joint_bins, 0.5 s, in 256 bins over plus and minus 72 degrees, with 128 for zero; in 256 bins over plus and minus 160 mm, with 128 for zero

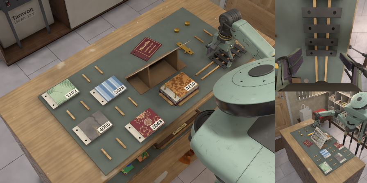R joints 110 99 -80 94 -80 99 -99, 473 -467 44, 0 0 -100, -99 10 0, 108. Torso joints 600. Base. Camera 31 569 1198, 41 -44 -80, -74 -68 -1

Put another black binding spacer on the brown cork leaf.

128 126 126 129 127 127 130 228 128 128 128 128
